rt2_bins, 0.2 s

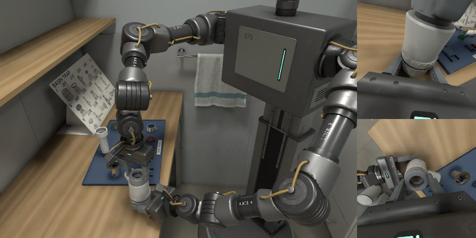R 583 -68 131, -1 0 -100, 51 -86 0, 54. L 581 -65 18, 36 -86 -35, -92 -39 1, 65. Base. Camera 815 502 729, -48 -69 -54, -81 58 -2

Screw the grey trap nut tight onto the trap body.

0 128 128 128 128 128 43 152 128 128 128 128 128 128 127 128 128 128
